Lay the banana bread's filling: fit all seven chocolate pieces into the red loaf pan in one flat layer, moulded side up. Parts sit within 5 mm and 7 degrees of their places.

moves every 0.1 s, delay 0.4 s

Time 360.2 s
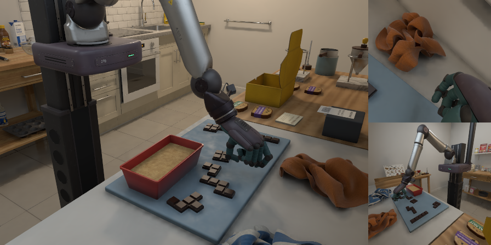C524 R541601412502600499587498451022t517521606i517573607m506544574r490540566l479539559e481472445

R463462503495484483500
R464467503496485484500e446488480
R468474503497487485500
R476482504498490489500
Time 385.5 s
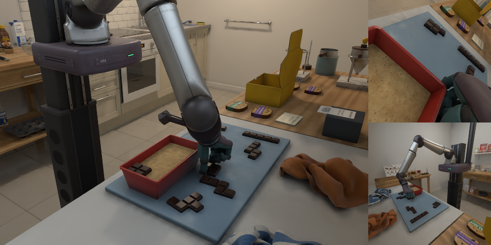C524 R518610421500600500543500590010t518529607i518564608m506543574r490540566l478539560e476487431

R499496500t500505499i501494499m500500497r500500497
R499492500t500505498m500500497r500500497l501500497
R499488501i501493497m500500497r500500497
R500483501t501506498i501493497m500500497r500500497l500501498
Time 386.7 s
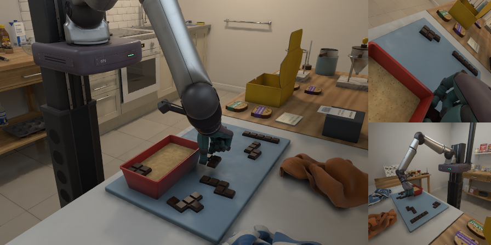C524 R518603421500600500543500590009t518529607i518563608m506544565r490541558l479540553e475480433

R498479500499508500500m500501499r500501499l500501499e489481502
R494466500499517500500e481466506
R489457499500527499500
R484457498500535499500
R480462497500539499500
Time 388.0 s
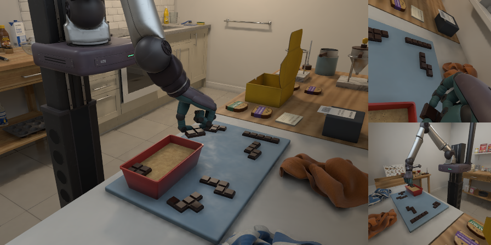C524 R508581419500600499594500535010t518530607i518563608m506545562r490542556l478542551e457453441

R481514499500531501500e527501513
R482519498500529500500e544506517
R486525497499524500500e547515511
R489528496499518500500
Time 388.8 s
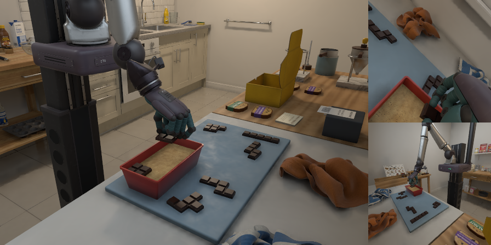C524 R494587417499600500590501457010t518530607i518563608m506545562r490542556l478542551e457450445

hold
R500505501
R500511502501501500500
R500516502
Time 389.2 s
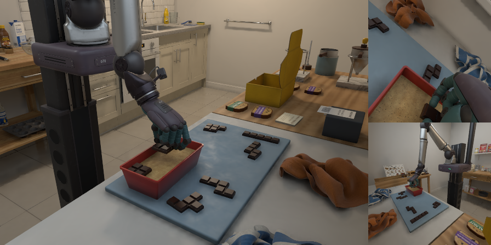C524 R493593416498600499586501449010t518530607i518563608m506545562r490543556l478542551e463455444

R500517501
R499514500
R499509500
hold
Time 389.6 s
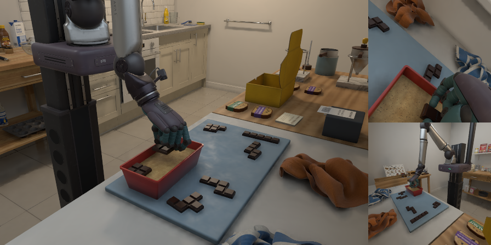C524 R493594417498600499586501449010t517530607i518563608m506545562r490543556l478542551e465456444

R499501501
hold
hold
hold
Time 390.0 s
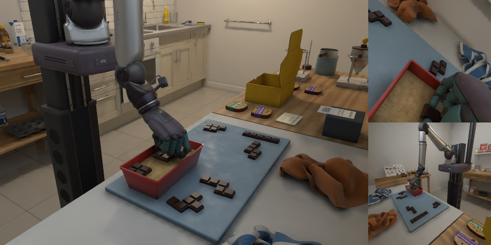C524 R493600417498600500586502448010t517530607i518563608m506545562r490543556l478542551e467461441

Rt500504498i501494498
Rt500501499i500498499
Rt500499500i500501500
Rt500496501i500503500
Rt500496501i500504500
Rt500497500
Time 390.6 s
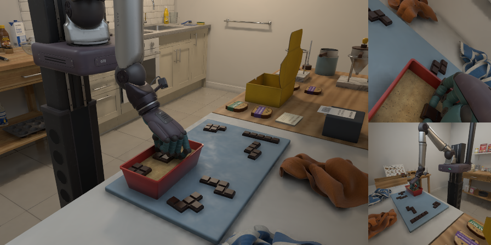C524 R493600417498600500586501448010t517530607i518563608m506545562r490543556l478542551e468461441

Rt500500499m500499505r500499502l500499501
Rm500498507r500497503l501497503
Rm500499505r500497503
R499496500m500500505r500499506l501499505
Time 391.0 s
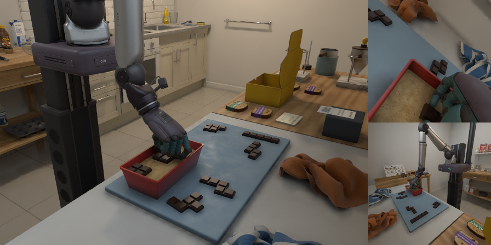C524 R493600417498600500586501448014t517526608i518566608m506545562r490543556l478542551e468461441

R499491500m500500504r500500505l500500504
R499480500m500500504r500500504l500500503
R500471499m500500503r500500502l500500502
R505468493500500499500r500500502
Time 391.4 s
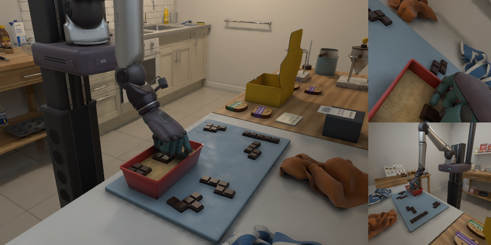C524 R493600417498600500586501448014t517526607i518568608m506544568r490540559l478539553e468461441

R510473487500500498500r500500502l500500502
R510484488
Rl501500501
hold
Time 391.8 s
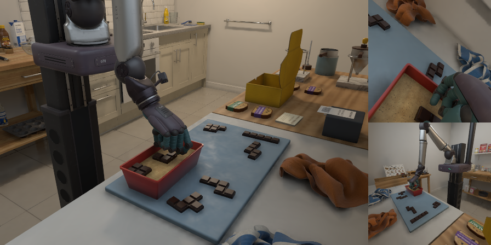C524 R493595417498600500586501448014t517526607i518568608m506544573r490540564l478539557e465456443

R499499500
hold
R499499500
Rt513507502i499508503m500500505r500500501
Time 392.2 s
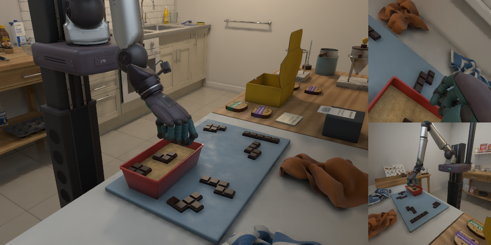C524 R496588413500600500586500448014t517526607i518568608m506544574r490540566l478539559e459452445

Rt536524500i499534509m498510532r499500517l500499506
Rt546542489i504558500m497553551r496526548l496506528
Rt534554475i506558488m498597528r492578546l487539543
Rt506555467i508539482m500596493r493597514l477574523
Rt491539474i506516489r496575483l484570500
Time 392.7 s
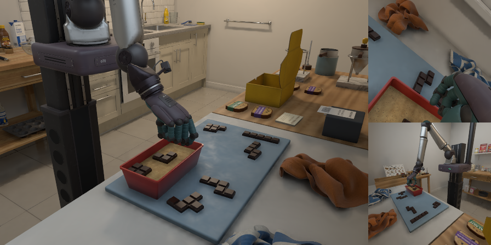C524 R496588413500600500586500448014t520528607i517569609m506544575r490540566l479539559e459451445

Rt489517488m501513490r500524488l496540487
Rt497500502i498490509m500492506r501504497l500514490
Rt497486511i492462524m499456520r501479512l502498501
Rt489472514i491431526m500413502r504430509l507462513
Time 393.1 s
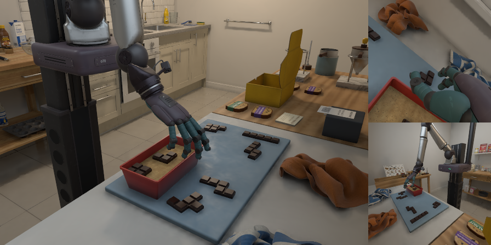C524 R496588413500600500586500448035t570585586i522636604m503634618r483610619l463576605e459451445

Rt477461508i496423513m502410465r507408474l515427496
Rt467456495i500448501m503444454r506432450l515432467
Rt476470494i501478497r503475456l504463458
Rt485482497i499495499l504492473
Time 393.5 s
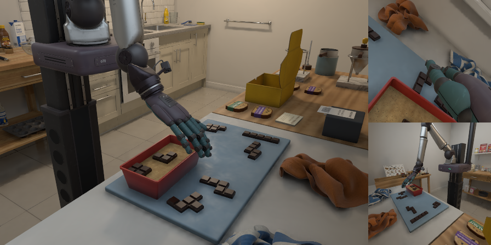C524 R496588413500600500586500448017t559598579i522627612m504634617r483632608l459617591e459451445

Rt495496497i500497499m500499494r500500494l504500492
R499499501500501499500t498497498i500495499m500500495l502500497
R495499505498506496500
R490500509496513493500
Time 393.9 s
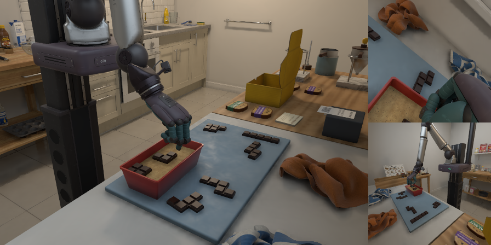C524 R496588413500600500586500448000t527551583i517553626m506544581r490540572l474538569e459451445

R483503516493520490500
R477507518491524489500
R477512517491522491500
R481516512492517494500
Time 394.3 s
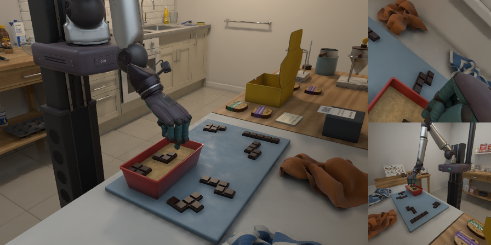C524 R496588413501600500585499447000t522545581i517549625m506543575r490540566l478538560e459451445

R488516507495510497500
R494514503
R498510501
R499507500
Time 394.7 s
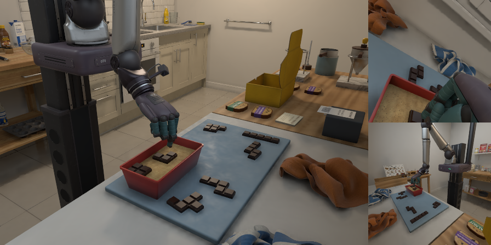C524 R490590418512599489568484429000t522544581i517548625m506543575r490540566l478538559e470456448

R500504498
R501502495
R501500491
R502500487
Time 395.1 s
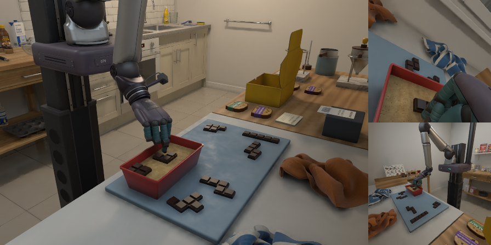C524 R488595420513598484561479424000t522544581i517548625m506543575r490540566l478538559e476464446

R503499484i500499500
R503499483i500500501
R503499483
R502499483
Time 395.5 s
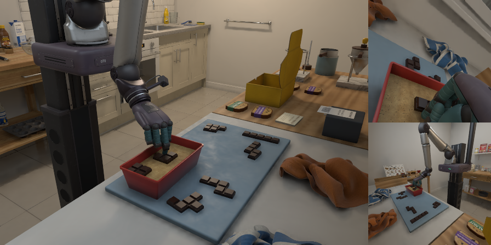C524 R488596418513598484562479424000t522544581i517548624m506543575r490540566l478538559e476465445

R503500484i500499500
R503499484i500499500
R501500484
R498499484i500501500
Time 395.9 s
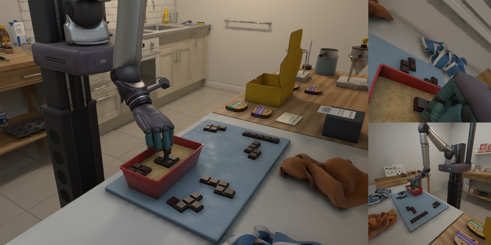C524 R489596413513598484562479424000t522544581i517547624m506543575r490540566l478538559e475464444

R495500485
R493499485i500502501
R491500486
R490499486
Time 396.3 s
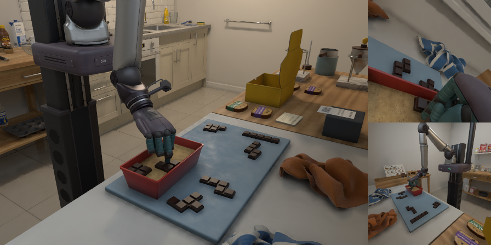C524 R491596407513598484561479424000t522544581i518546624m506543575r490540566l478538559e473464443

R490499485
R490499485
R490500485
R490500486i499502501
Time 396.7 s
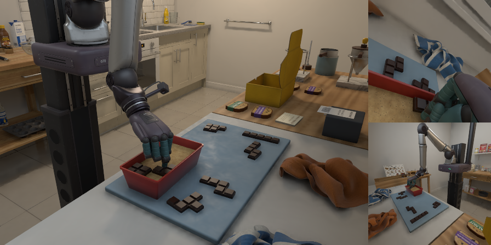C524 R489596402513598484562479424000t521544581i518546624m506543575r490540566l478538559e470465440

R492500489
R494500492
hold
R498499499i500501500
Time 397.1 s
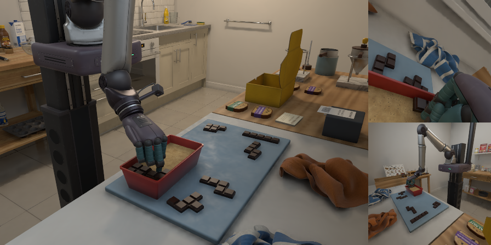C524 R486596397513598484562479424000t521544581i518547624m506543575r490540566l478538559e467465437

R499496501
R500492502i500501500
R501484501503500503500i499502501
R502478498508500506500i500499500
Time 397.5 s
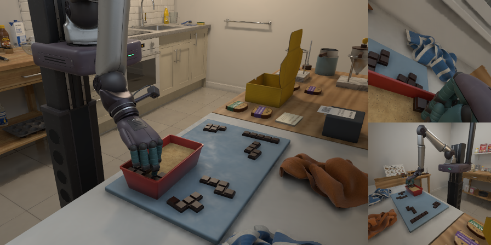C524 R484596394513598484562479424000t522544581i517547624m506543575r490540566l478538559e465465435

R502479490512500509500i500499500
R500484482514500511500i500499500
R498491483510500509500i500501500
hold
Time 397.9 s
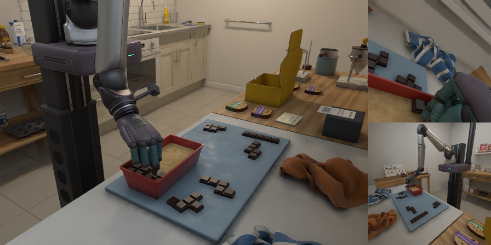C524 R484594394513598485562480424000t522544581i517548624m506543575r490540566l478538559e464463437

hold
Ri500502501
R500499501i500502501
hold
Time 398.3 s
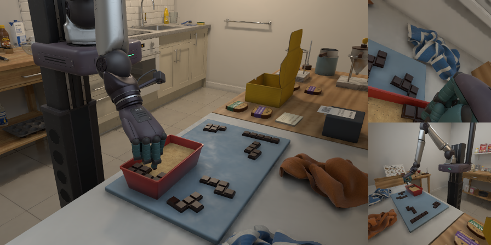C524 R484588390502600499563498422000t522544581i517547624m506543575r490540566l478538559e456455439

Rt499501508i498509503
Rt498492529i497528505
Rt495468542i497544502
Rt495449532i499544498l501500500
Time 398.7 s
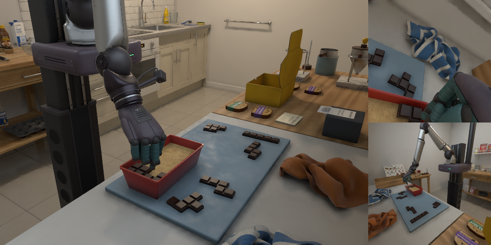C524 R484588389500600500563500422000t521544581i518547624m506543575r490540566l478538559e454454439

Rt496455514i500534495
Rt498473500
Rt499489498
hold
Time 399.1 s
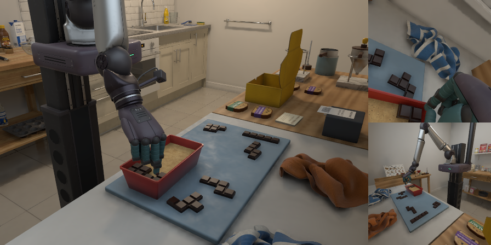C524 R484588389500600500563500422007t519535610i515572629m506543575r490540566l478538559e454454439

hold
R506496508500506500500t500510501i500495501
R514493516500513500500t500516501i500488501
R527493528500519500500t500514499i500488501
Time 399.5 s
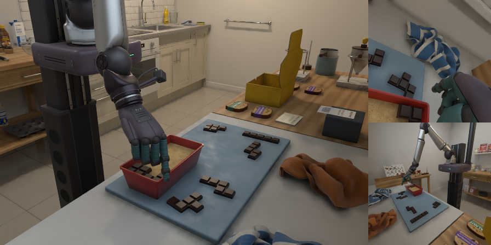C524 R484588389500600500563500422069t515490624i515604624m506543575r490540566l478538559e454454439

R537495537500521500500t500510494i500492499
R544499544500522500500t501511487i500491489
R546502546500522500500t501510484i500490484
R546504547499521500500t501511488i501490484
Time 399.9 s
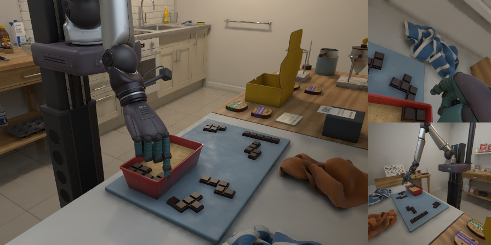C524 R486587392500600500556500417053t515501624i515594626m506543575r490540566l478538559e459453442

R546505547499520500500t501511494i502491491
R547506547499519500500t500504499i500498498
R548507547500519500500t500502499i500496499m500500498r500500499l501501499
R548508547500518500500t500501500i500495500m500500499r500499500l500501500e522559603
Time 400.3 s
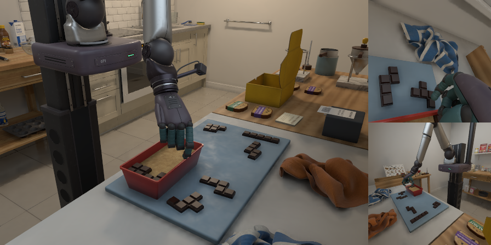C524 R501587406500600501533501406032t516515610i515580613m506543575r490540566l478538559e481455465

R548508548500518500500i501495500r500500501e510560592
R548508548500518500500m500500501r500500501l500500501
R547509547500518500500t500499500i500499500
R546511546500518500500t500502499i500497499m500500499r500500499l501500499
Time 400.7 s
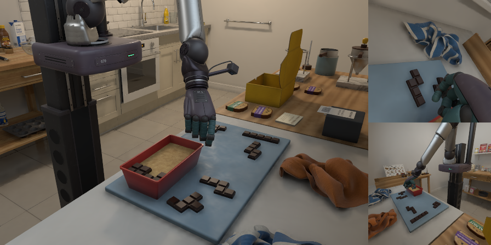C524 R517589421500600500510500401022t516522607i516574608m506543574r490540565l479539559e498468500

R545512546500518500500t500500499i500498499m501500500l501500500
R545513546500518500500t500503499i500497499m500500499l500500499
R545513546500519500500t501501500i500501500m500500501r500500501l500500501
R544515545501519500500
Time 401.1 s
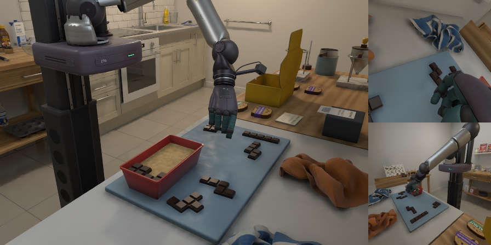C524 R534592438501600500489500401019t516522607i517570608m506543574r490540566l478539560e500488528

R543516543501519500500
R536517537501516500500
R528517529500512500500
R516512518
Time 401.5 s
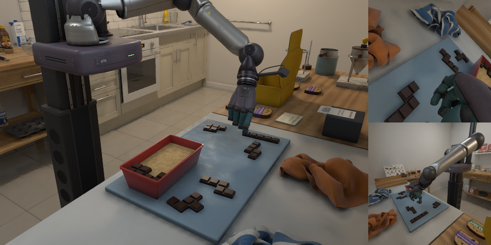C524 R550597453500600500468500405016t517525606i517568607m506543574r490540566l479539560e500503536

hold
Rr500500499
hold
hold
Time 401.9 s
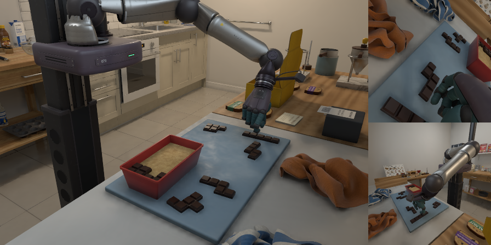C524 R562603465500600499451499413016t517525606i517569607m506543574r490540567l479539560e503513532

R499505499501500500500
R499510498
R499516498
R499516499
R499513500e499512498
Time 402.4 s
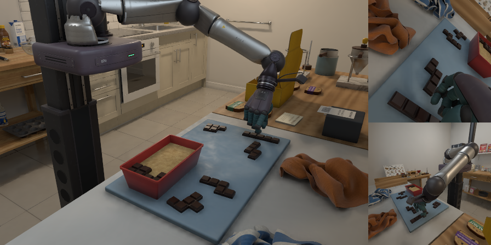C524 R563604467500600500450500413016t517525606i517569607m506543574r490540566l479539560e503515531

R499509500e500510498
Re499508500
hold
Ri500501501
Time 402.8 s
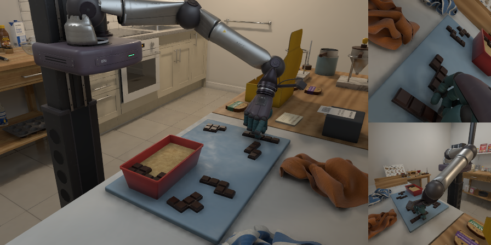C524 R564609466500600500450500413016t517525606i517569607m506543574r490540566l479539560e504518529

hold
hold
Rt500505500i500496501
hold
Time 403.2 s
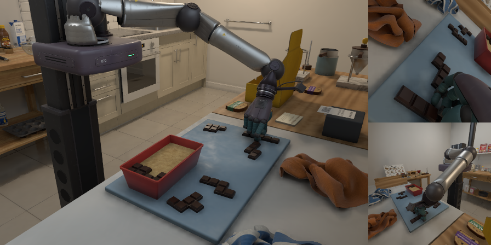C524 R564611466500600500450500413016t517525606i517569607m506543574r490540566l479539560e504521529

Ri500496500
Ri500495500
hold
Rt500498500i500499500l500500499
Rt500501499i500498499m500500498r500500498l500500498
Rt501504498i501496498m500500497r500500497l501500497
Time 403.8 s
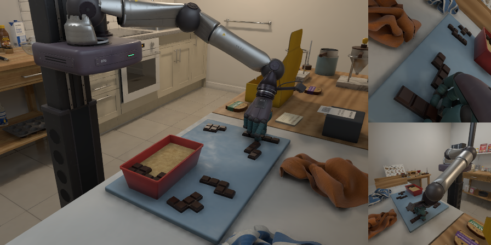C524 R564611466500600500450500413010t517529606i517565607m506543574r490540566l479539560e504521529

R498499500m500500497r500500497
R498496499t501506498i501494498m500500497r500500497l501501497
R499492499t500506498m500500497r500500497
R499487499m500500497r500500497l500500498
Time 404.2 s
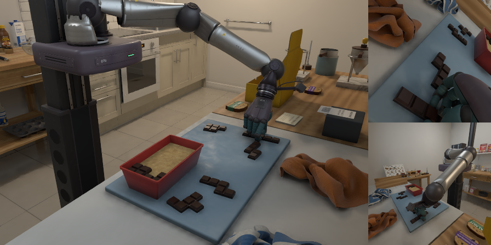C524 R564611466500600500450500413011t517528606i518564607m506543574r490540565l478539559e504521529

R498483500m500500497r500500497l500500498
R498479500m500500497l500500498
R498481500m500500497r500501497l500501498
R499487500
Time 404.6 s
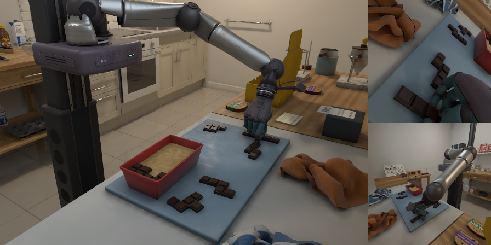C524 R564610466500600500450500413009t518530606i518563607m506543570r490540561l479540556e504520529

Rm500501498l500501498
hold
Rm500501498r500501499l500501499
hold
